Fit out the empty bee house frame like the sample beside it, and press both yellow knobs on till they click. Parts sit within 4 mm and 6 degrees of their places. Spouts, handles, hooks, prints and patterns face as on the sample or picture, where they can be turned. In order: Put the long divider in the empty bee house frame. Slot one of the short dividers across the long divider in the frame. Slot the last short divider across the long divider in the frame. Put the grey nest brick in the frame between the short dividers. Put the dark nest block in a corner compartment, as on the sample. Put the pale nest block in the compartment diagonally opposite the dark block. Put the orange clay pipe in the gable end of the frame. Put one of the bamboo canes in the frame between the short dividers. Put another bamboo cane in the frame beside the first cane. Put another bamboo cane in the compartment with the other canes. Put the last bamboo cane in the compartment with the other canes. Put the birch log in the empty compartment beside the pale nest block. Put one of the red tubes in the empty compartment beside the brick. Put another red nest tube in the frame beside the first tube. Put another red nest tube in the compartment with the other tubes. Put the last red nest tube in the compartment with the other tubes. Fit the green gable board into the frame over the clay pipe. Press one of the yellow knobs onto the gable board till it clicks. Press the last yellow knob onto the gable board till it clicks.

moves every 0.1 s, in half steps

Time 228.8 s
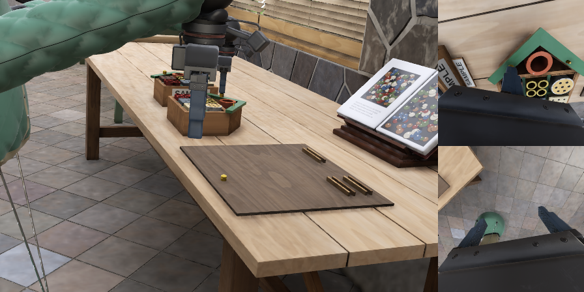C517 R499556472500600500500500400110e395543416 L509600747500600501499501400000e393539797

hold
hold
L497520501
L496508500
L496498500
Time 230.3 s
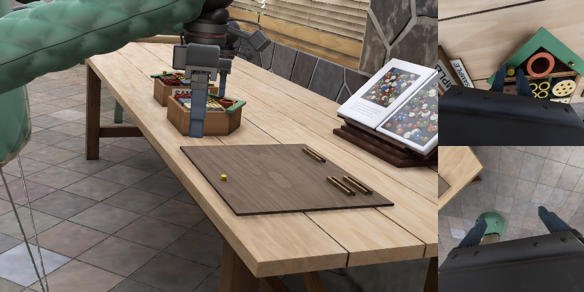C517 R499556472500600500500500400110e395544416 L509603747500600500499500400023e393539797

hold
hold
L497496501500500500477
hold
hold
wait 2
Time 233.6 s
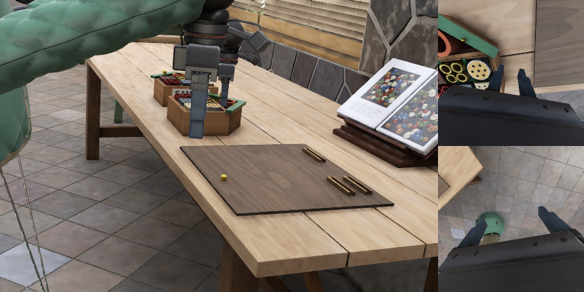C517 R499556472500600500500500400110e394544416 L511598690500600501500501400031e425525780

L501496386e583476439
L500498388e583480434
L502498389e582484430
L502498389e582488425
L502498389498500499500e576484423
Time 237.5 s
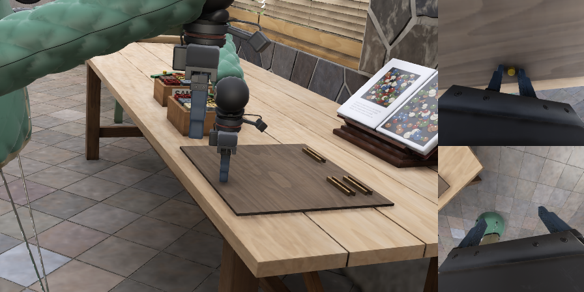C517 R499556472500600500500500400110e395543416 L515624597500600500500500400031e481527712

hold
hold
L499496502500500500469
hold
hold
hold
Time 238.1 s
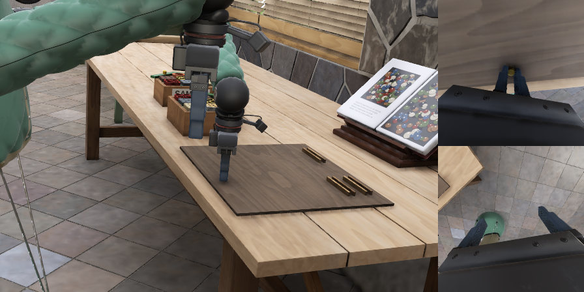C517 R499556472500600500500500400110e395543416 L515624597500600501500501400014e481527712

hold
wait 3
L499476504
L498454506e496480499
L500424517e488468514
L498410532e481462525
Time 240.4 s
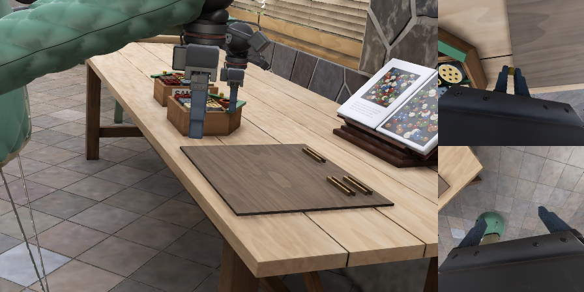C517 R499556472500600500500500400110e394544416 L518598678500600500500500400014e437523771

L503496611e448520544
L502498613e449524540
L503498609e451522536
L504498607e455520531
L503498600e462518526
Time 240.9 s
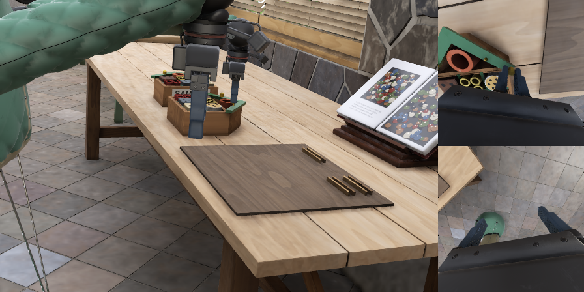C517 R499556472500600500500500400110e394544416 L519598706500600500500500400014e421528783

L500500580e471512518
L499500560
L501502539
L500502526
L498502514
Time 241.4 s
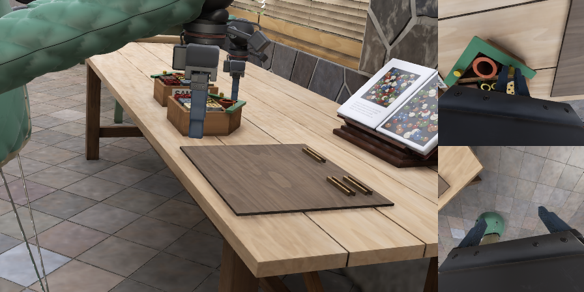C517 R499556472500600500500500400110e394544416 L520599718500600500500500400014e414531787

hold
L498498499500502500500
L498498499
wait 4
L498498499
hold
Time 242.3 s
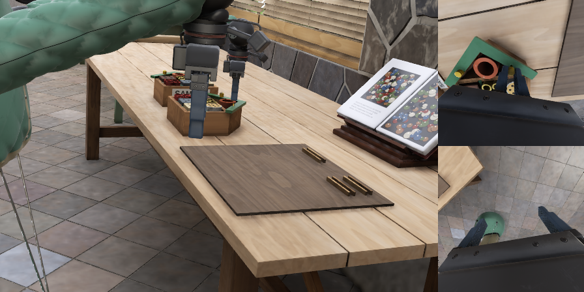C517 R499556472500600500500500400110e394544416 L520599718500600500500500400014e414531788

hold
hold
L497502501
L497508501
L497512501
L497510501
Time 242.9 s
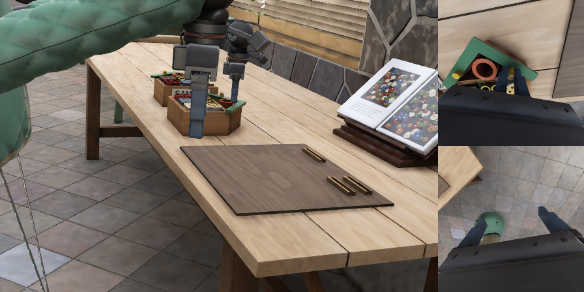C517 R499556472500600500500500400110e394544416 L520601718500600500500500400014e414532788

L497510501
L497510501
L497510501
L498510499
L497512501
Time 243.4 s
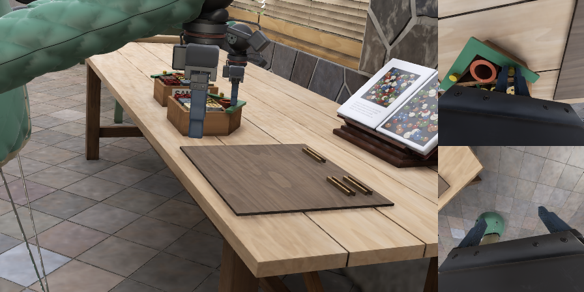C517 R499556472500600500500500400110e394544416 L520603718501600500500500400014e414532788

L497516501
L497522501
L497524501
hold
hold
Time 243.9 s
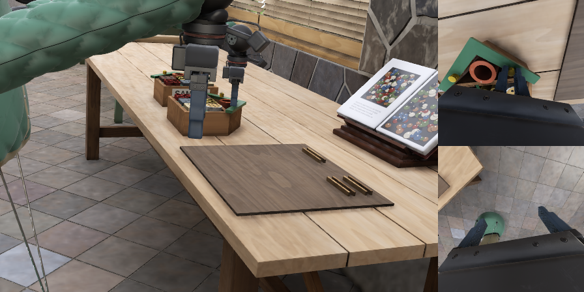C517 R499556472500600500500500400110e395544416 L520604718501600500499500400014e415533788

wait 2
L497512501
L497506501
L497500501
L497496501
hold
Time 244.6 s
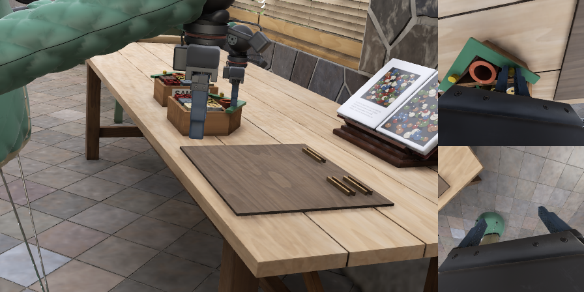C517 R499556472499600500500500400110e395544416 L520604718500600500499500400014e415533788

hold
hold
hold
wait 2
L497498501502500501510
hold
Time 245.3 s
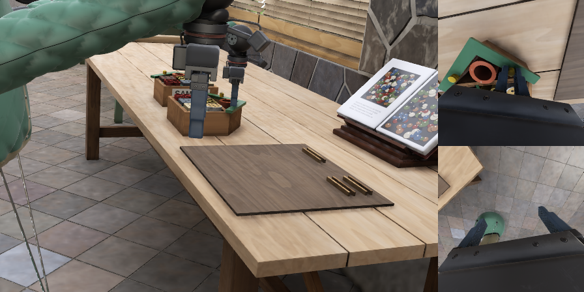C517 R499556472500600500500500400110e394544416 L520604718500600500499500400014e415533788

hold
hold
L498494499
L498478499e512488492
L497458501498500499540e507480492
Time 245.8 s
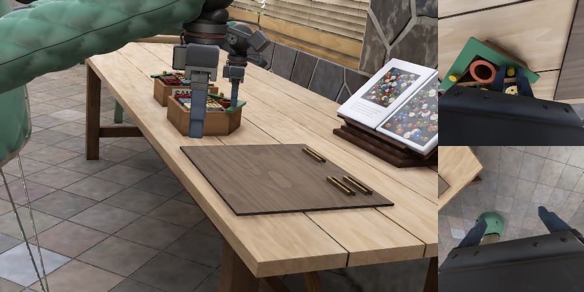C517 R499556472500600500500500400110e394544416 L520603718500600501499501400024e415532787

L494430504498500499540
L486410507500500500540
L477398514500500500540
L467404519500500500526
L462420524e473484508
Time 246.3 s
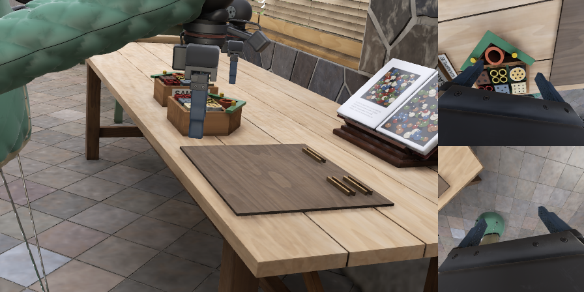C517 R499556472500600500500500400110e394544416 L516581721500600500499500400110e409528789

L465436523
L472458517
L480474511
L489488506
hold
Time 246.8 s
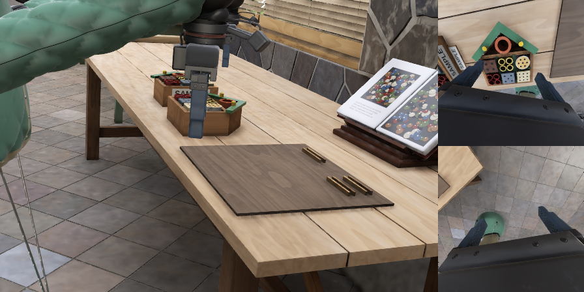C517 R499556472500600500500500400110e395544416 L510571724500600500499500400110e403527792

L497498501
hold
hold
hold
hold
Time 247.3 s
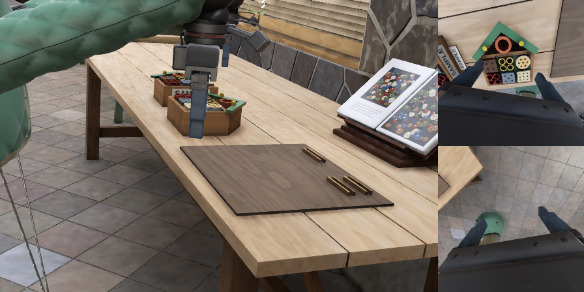C517 R499556472500600500500500400110e395544416 L510571725500600500499500400110e403527792

hold
hold
hold
hold
hold
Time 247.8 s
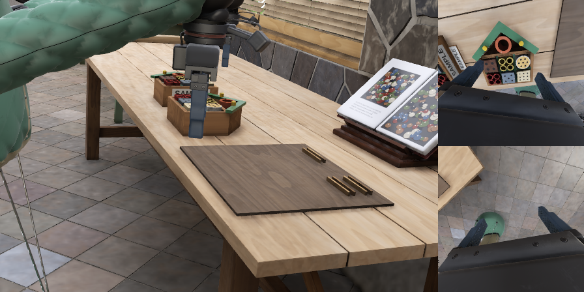C517 R499556472500600500500500400110e395544416 L510571725500600500499500400110e403527792

done
